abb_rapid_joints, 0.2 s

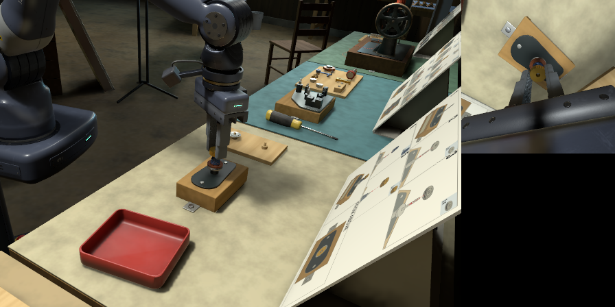R joints 11 39 71 1 70 -56, 564 -100 90, 1 1 -100, -69 72 0, 24. Torso joints 437. Camera 702 -700 424, -16 86 -49, 97 23 9
MoveAbsJ [11.5,38.8,70.8,0.6,69.9,-55.6], vmax, fine, tool0;
g_MoveTo 23.7;
Set_torso [437.4];

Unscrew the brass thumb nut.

MoveAbsJ [11.3,38.8,70.8,0.1,69.9,-84.4], vmax, fine, tool0;
g_MoveTo 0.0;
